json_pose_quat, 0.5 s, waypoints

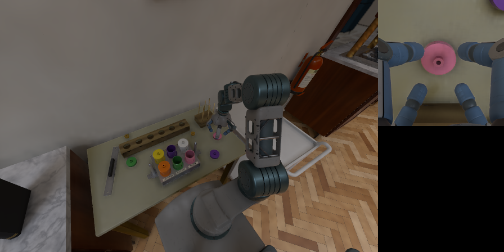R 403 -305 58, 0 1 -100, 72 70 0, 64, tips 0 -42 157, 41 0 157, 0 41 157, -41 0 157. Base. Camera 8 124 752, 57 -32 -76, -49 -87 0
{"arm": {"position": [0.403, -0.305, 0.058], "rotation": [0.003, -0.389, -0.921, -0.002], "gripper": 0.064, "thumb": [0.000, -0.042, 0.157], "index": [0.041, 0.000, 0.157], "middle": [0.000, 0.041, 0.157], "ring": [-0.041, 0.000, 0.157]}, "base": [0.000, 0.000, 0.000]}

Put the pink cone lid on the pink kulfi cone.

{"arm": {"position": [0.403, -0.308, 0.042], "rotation": [-0.001, -0.389, -0.921, 0.000], "gripper": 0.063, "thumb": [0.000, -0.041, 0.157]}}
